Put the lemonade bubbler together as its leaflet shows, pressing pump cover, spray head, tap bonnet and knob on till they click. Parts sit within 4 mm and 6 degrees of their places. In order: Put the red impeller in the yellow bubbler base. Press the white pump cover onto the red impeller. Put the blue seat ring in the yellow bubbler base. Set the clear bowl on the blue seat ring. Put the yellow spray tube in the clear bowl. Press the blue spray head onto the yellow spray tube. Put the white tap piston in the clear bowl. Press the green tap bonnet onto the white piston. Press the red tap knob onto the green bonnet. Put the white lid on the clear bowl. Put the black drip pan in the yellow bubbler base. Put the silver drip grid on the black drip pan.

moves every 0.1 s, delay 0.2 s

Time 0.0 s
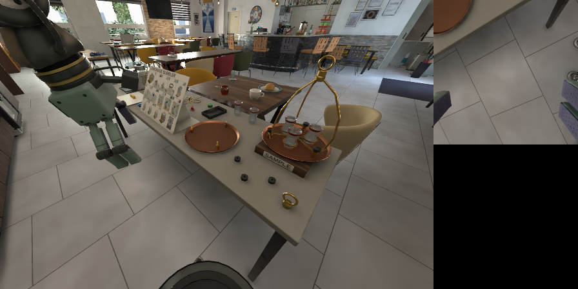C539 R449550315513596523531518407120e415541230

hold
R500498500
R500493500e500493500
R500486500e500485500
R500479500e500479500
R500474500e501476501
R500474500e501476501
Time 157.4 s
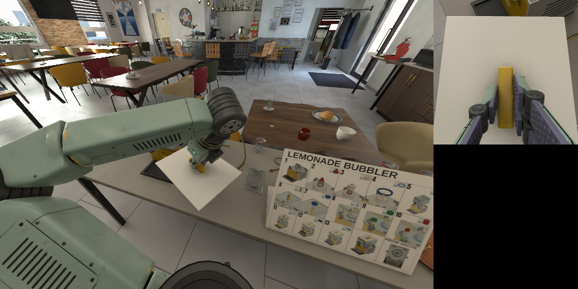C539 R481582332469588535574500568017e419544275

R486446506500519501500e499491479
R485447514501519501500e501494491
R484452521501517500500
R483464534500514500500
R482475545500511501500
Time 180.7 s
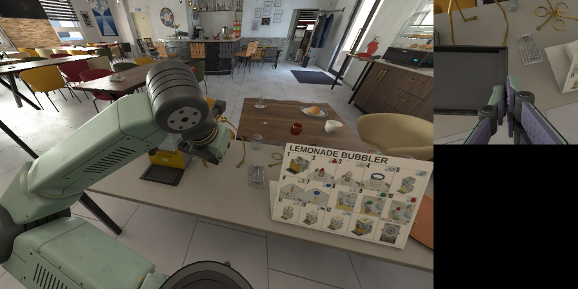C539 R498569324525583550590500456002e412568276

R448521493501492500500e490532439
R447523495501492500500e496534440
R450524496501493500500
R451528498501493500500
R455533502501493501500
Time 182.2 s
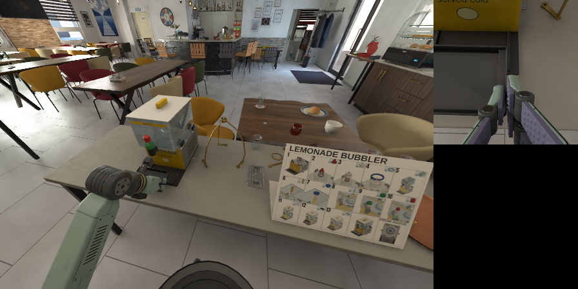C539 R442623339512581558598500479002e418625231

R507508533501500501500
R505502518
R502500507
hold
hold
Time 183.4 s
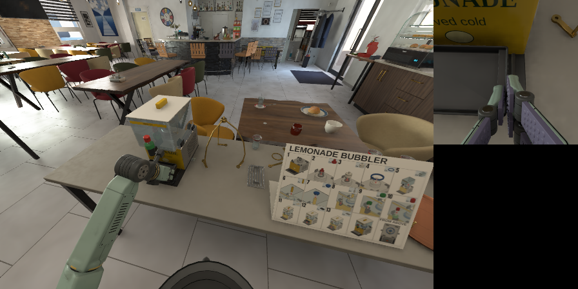C539 R445628355511581558598501479002e417625245

hold
R502500502497500500500
R504500503493499499500
R505500504491499499500
R504500504491500499500
R504500504492500499500
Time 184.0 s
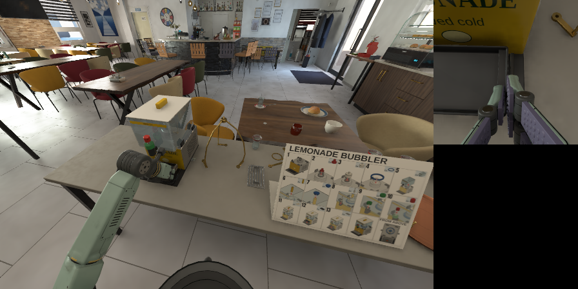C539 R446628356512584553598499480002e415623248

R504500504493499500500
R503503502
R500506501499500500500
R497505503
R496503506e501503503
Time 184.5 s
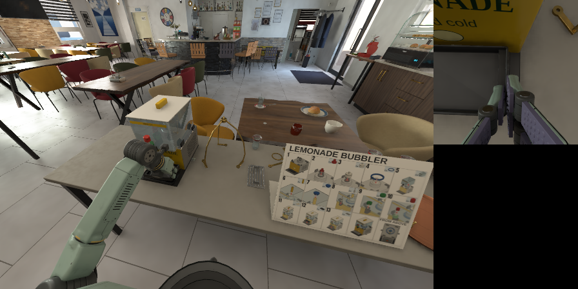C539 R447629358512589543598496481002e413617256

R498504505501500502500e502505502
R500507501503500504500
R501508499504500504500
R501508498503500503500
R501505498502500502500
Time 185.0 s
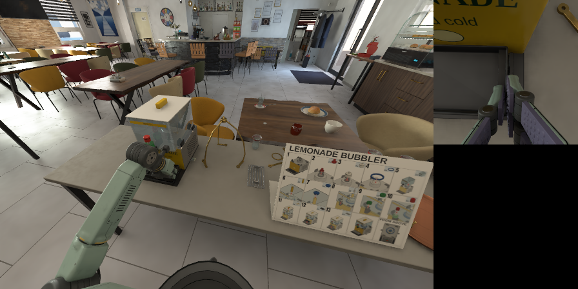C539 R447631359510589545598499481002e414619256

hold
hold
hold
R500500500499500500510
R500500500499500500509
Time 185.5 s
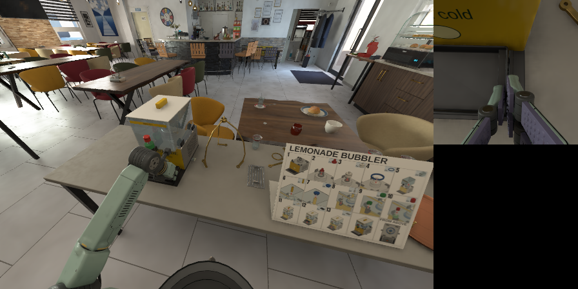C539 R447633358508588547598502481002e415621254

hold
hold
hold
hold
R498492488
R496484474
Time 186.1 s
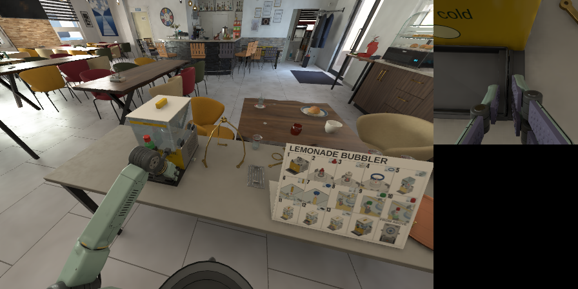C539 R447633358508588547598502481015e415620254

R494480461501501500500
R498481455500503500500
R512483466500510499500
R527484481501516499500
R536486496501519498500
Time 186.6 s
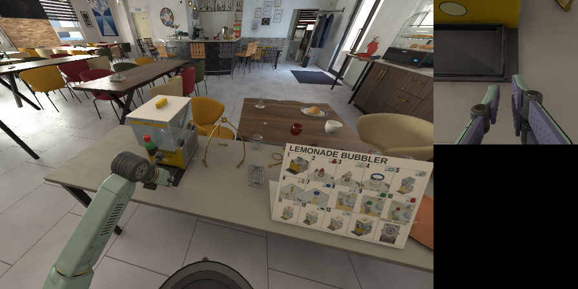C539 R446625342509588547597502478015e414620243

R540487503501520498500
R541488508501521498500
R542490509501520498500e500496532
R543492509501519498500
R544493509501519498509
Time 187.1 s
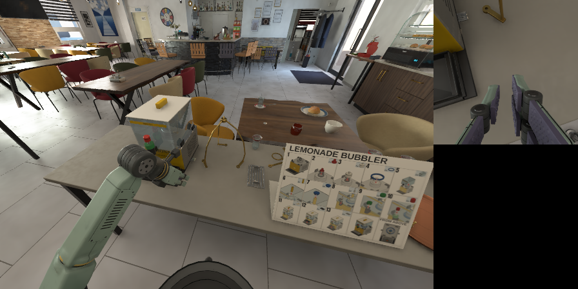C539 R465618341527586543584501446015e413617248

R546494510502520498500
R549495510502520497500
R549498509501519498500
R550499509501519498500
R552500509501520498500
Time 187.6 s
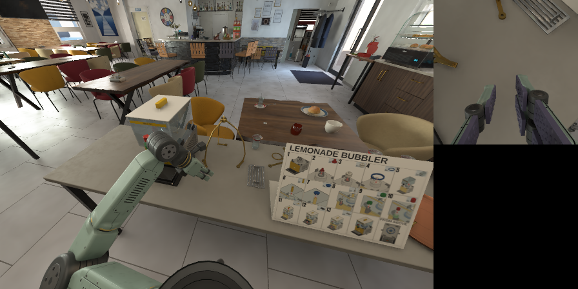C539 R489615346543584532560500420024e415614267

R551501509501519497500e521501541
R552501509501520497500
R550502508501519497500
R547502507501519498500
R542503506501519498500
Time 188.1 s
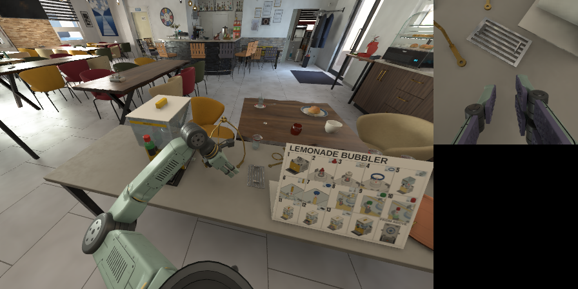C539 R516615351555582515528499404024e423612289

R537503505501519498500
R533504503501519497500
R528506502501519497500
R524509501500517498500
R517516501500512498500
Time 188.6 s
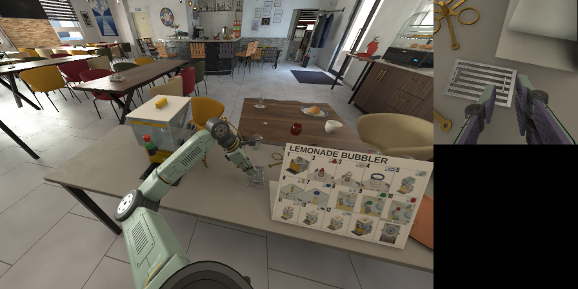C539 R536617353560580496493500400024e436610306

R510520500500507499500
R503515500
hold
hold
R500500500
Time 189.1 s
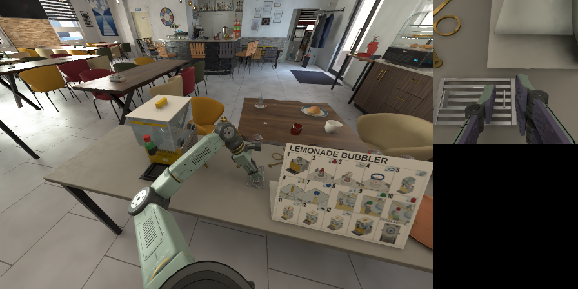C539 R543624354560579486478500403024e443613310

R500503500
R501513501
R501524502
R501530501
R500527500e502518491
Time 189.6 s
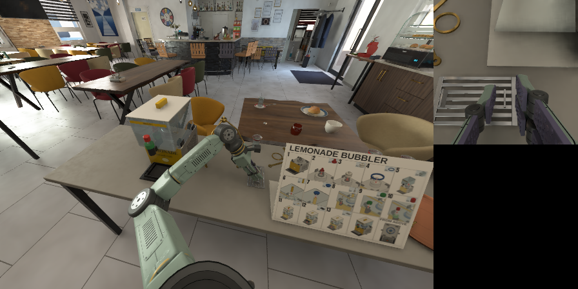C539 R543627354560579486478500402024e443614309

R500516500
hold
hold
hold
R500500500500500500476
hold
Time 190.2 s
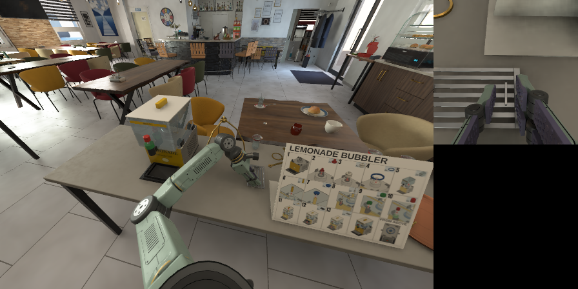C539 R543636354560579486478500402024e444621306

hold
hold
hold
hold
hold
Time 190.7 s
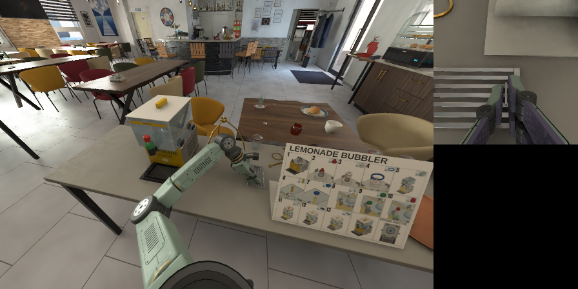C539 R543636354560579486478500402002e444621306

hold
R499492499
R498478498
R491469489501496500500
R481468475501489500500
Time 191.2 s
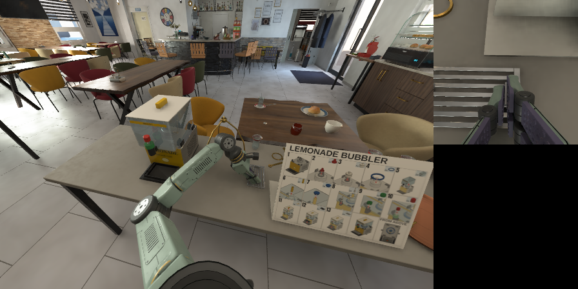C539 R543635354560579486478500402002e443620306

R472472464500485499500
R469476460499483499500
R467479460499483500500
R465480461499482500500
R462481468499481500500e475503456
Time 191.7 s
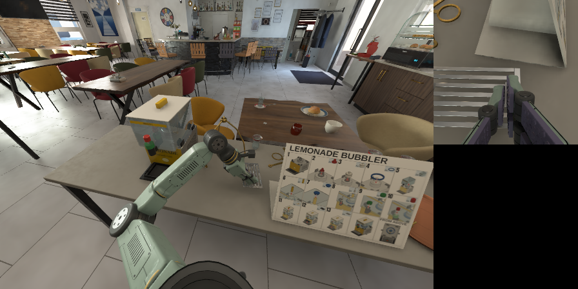C539 R533621341562579499497501400002e432618296

R459482477499481500500e479502458
R456481489499481500500
R453481499499481500500
R451483508500481500500
R450487514500481500500
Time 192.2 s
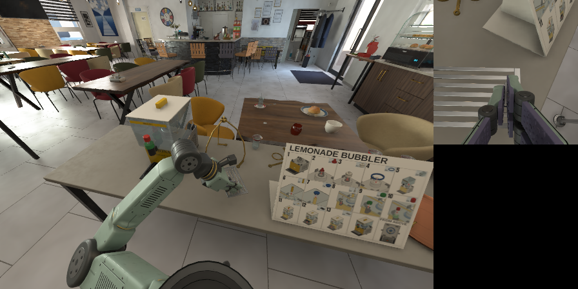C539 R512610327558579520532501405002e419618274

R449493517500481500500
R448499516500480500500
R449505513500480500500
R451509511500480501500
R451513510500480501500
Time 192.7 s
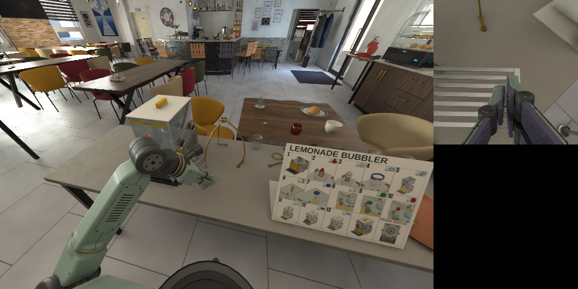C539 R486605333549579538562500422002e414617257

R452517509501480501500
R453520508501480501500
R454520508500480501500
R453522512500480501500e510516485
R455523517500481501500
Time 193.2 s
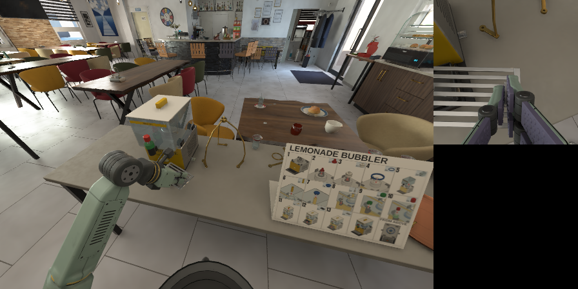C539 R461612338532578553585500448002e416623242

R464522526500483500500
R479519538500488500500
R494514543500493501500
R503509538
R505505525
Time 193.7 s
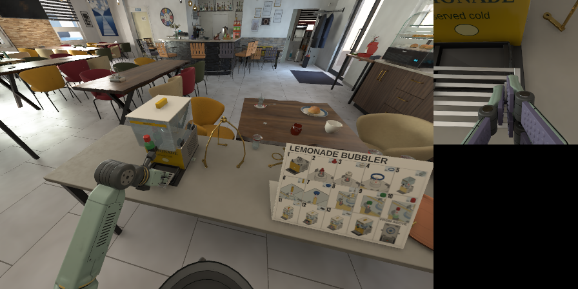C539 R441624349515579560597499476002e419629241

R504501512
hold
hold
hold
R501499502498500499500
